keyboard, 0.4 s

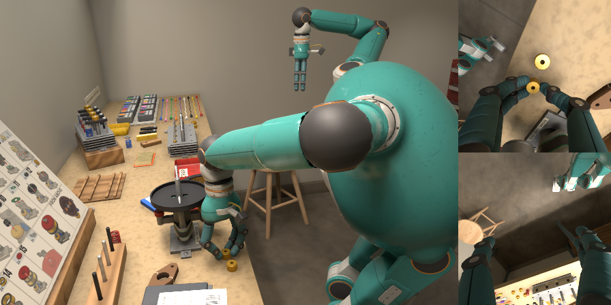R 257 293 1403, 0 100 0, -26 0 -96, 126, tips 0 -75 146, 12 74 147, -12 74 147. L -43 505 680, 0 100 -1, -83 0 -55, 15, tips 0 16 146, 12 -16 147, -12 -16 146. Base. Camera 1374, -2 37 93, 100 6 0

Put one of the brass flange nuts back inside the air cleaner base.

L> r27 x15 thumb 0 -5 -3 index 0 4 -1 middle 0 5 -1
